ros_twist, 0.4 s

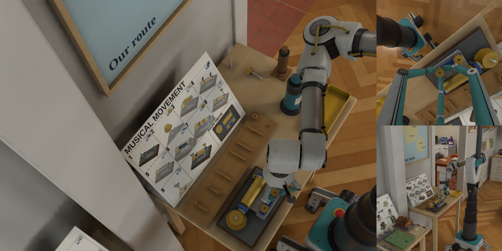R 286 173 873, 0 0 -100, 89 45 0, 19, tips 0 -15 197, 17 5 198, -10 11 198. Base. Camera 124 563 2134, 37 -29 -88, -77 -63 -12

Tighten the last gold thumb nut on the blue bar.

twist: {linear: {x: 0.001, y: 0.002, z: 0.000}, angular: {x: -0.02, y: -0.01, z: -0.44}}
gripper: {position: 0.049}
thumb: {thumb_x: 0.000, thumb_y: -0.002, thumb_z: 0.002}
index: {index_x: 0.000, index_y: 0.007, index_z: 0.003}
middle: {middle_x: -0.005, middle_y: -0.005, middle_z: 0.003}
cmd_vel: {linear: {x: 0.000, y: 0.000}, angular: {z: 0.000}}
